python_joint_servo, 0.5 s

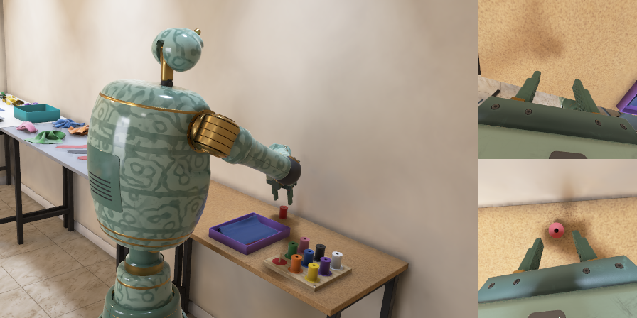R joints 69 10 -74 64 73 -86 68, 610 -52 69, 33 6 -94, 17 -99 0, 55. L joints 50 67 -49 120 114 -117 -90, 395 332 156, 1 -1 -100, 9 -100 1, 60. Torso joints 349. Base. Camera -835 -1204 754, 69 67 -28, 71 -70 8
right.servo_j([1.198, 0.180, -1.288, 1.117, 1.274, -1.506, 1.189])
right.gripper.move(0.055)
left.servo_j([0.878, 1.166, -0.853, 2.087, 1.987, -2.045, -1.562])
left.gripper.move(0.060)
torso.move(0.349)
base.move(0.000, 0.000, 0.000)

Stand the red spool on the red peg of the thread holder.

right.servo_j([1.164, 0.087, -1.292, 0.888, 1.205, -1.342, 1.031])
